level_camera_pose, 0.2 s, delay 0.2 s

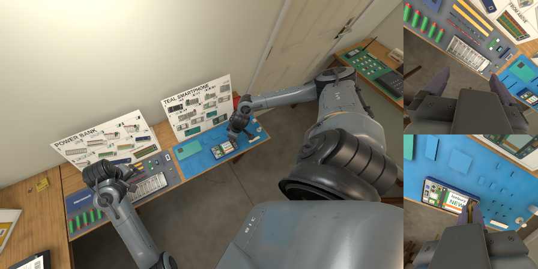R 180 814 346, 0 100 0, 48 0 88, 13. L -317 680 79, 0 100 0, 62 0 79, 94. Base. Head -52 66. Camera 902, 0 91 41, 100 0 0
R545703336500600500548500588013 L421670270500600500562500579094 B500500500 E500500

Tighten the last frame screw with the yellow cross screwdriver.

R545704336500600500594500533008
